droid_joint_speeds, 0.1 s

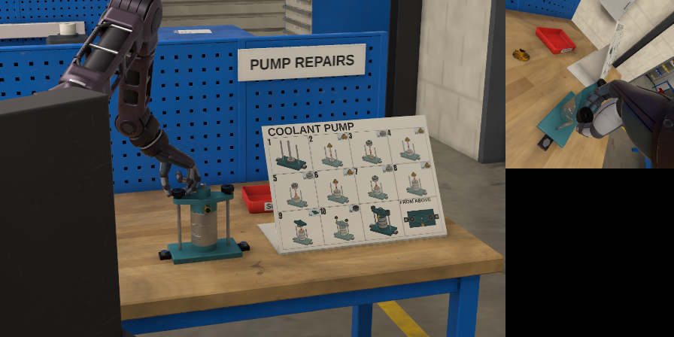R joints -21 133 -43 111 82 -45 144, 244 -565 157, 0 -1 -100, -43 -90 1, 29, tips 12 17 105, 20 59 106, 5 59 105, -8 34 54, -18 33 49. Torso joints 675. Base. Camera -1010 488 712, 67 -68 -30, -72 -70 0

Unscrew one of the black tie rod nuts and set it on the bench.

[-0.35, -0.31, 0.56, -0.96, 1.55, -1.12, 0.35, 0.66, 0.002, 0.037, -0.011, 0.000, 0.000, 0.000, 0.000, 0.000, 0.000, 0.000, 0.000, 0.000, 0.000, 0.000, 0.000, 0.000, 0.000, 0.000, 0.00]
